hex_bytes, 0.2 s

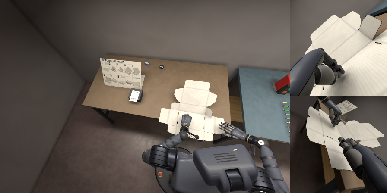R 565 1163 207, -26 94 22, -72 -34 60, 29, tips 55 104 75, 27 143 96, 5 153 102, -18 145 98, -40 121 87. L 267 1157 350, 18 86 47, -32 50 -80, 0, tips 11 -49 122, 21 -50 125, 4 -56 126, -13 -48 121, -28 -49 109. Base. Camera 2022, -9 89 45, 99 10 0

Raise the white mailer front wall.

A2A7B28327EF7C888BB1D8008008008008008008008008008008008008008008008007FE7DA6B7874932FFA8037E57F980A7F07FD80880D7F88007F28017FF7E6800800800800
